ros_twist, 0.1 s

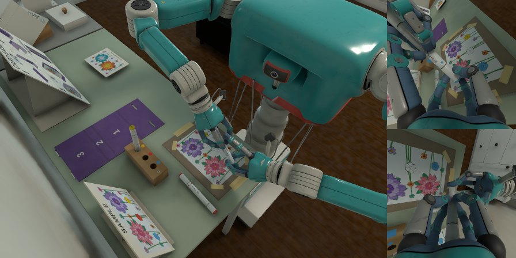R 415 33 133, -10 56 -82, 59 70 40, 10, tips 0 -11 122, 12 0 122, 0 13 123, -11 0 123. L 408 74 83, 14 -88 -45, -99 -17 1, 9, tips 0 11 123, 98 0 106, 0 -12 124, -30 0 128. Base. Camera 766 254 740, -43 -41 -80, -72 70 3

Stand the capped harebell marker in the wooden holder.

right_twist: {linear: {x: 0.025, y: -0.039, z: 0.114}, angular: {x: 0.00, y: 0.00, z: 0.00}}
right_gripper: {position: 0.000}
right_thumb: {thumb_x: 0.000, thumb_y: 0.000, thumb_z: 0.010}
right_index: {index_x: 0.000, index_y: 0.000, index_z: 0.000}
right_middle: {middle_x: 0.000, middle_y: 0.000, middle_z: 0.000}
right_ring: {ring_x: 0.000, ring_y: 0.000, ring_z: 0.000}
left_twist: {linear: {x: 0.028, y: -0.046, z: 0.114}, angular: {x: 0.00, y: 0.00, z: 0.00}}
left_gripper: {position: 0.000}
left_thumb: {thumb_x: 0.000, thumb_y: 0.000, thumb_z: 0.000}
left_index: {index_x: 0.000, index_y: 0.000, index_z: 0.000}
left_middle: {middle_x: 0.000, middle_y: 0.000, middle_z: 0.000}
left_ring: {ring_x: 0.000, ring_y: 0.000, ring_z: 0.000}
cmd_vel: {linear: {x: 0.000, y: 0.000}, angular: {z: 0.00}}
